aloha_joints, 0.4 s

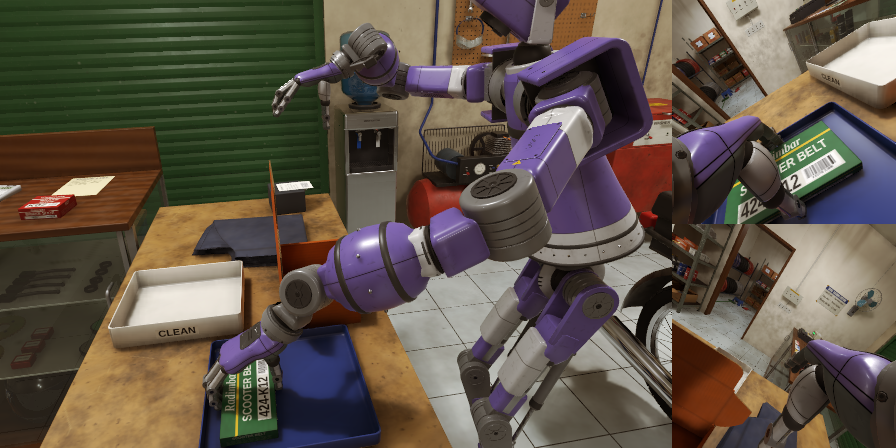R joints 102 40 -65 118 49 -84 60, 526 -68 1212, 30 8 -95, 93 20 31, 96, tips 15 -12 123, 21 106 124, 4 106 125, -13 107 122. L joints 78 57 -86 67 62 -31 41, 580 409 859, 2 -8 -100, -97 -22 -1, 80, tips 16 -1 125, 21 -95 126, 4 -96 125, -12 -96 122. Torso joints 496. Camera 395 989 1402, 5 -92 -40, -100 -5 -3
[1.367, 0.994, -1.509, 1.170, 1.084, -0.533, 0.709, 0.83, 0.016, -0.001, 0.125, 0.021, -0.095, 0.126, 0.004, -0.096, 0.125, -0.012, -0.096, 0.122, 1.777, 0.706, -1.128, 2.066, 0.852, -1.459, 1.041, 1.00, 0.015, -0.012, 0.123, 0.021, 0.106, 0.124, 0.004, 0.106, 0.125, -0.013, 0.107, 0.122, 0.496]

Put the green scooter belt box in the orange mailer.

[1.369, 0.993, -1.510, 1.168, 1.095, -0.535, 0.701, 0.68, 0.016, -0.015, 0.125, 0.021, -0.086, 0.127, 0.004, -0.092, 0.125, -0.013, -0.093, 0.122, 1.809, 0.691, -1.153, 2.064, 0.850, -1.470, 1.051, 1.00, 0.015, -0.012, 0.123, 0.021, 0.106, 0.124, 0.004, 0.106, 0.125, -0.013, 0.107, 0.122, 0.496]
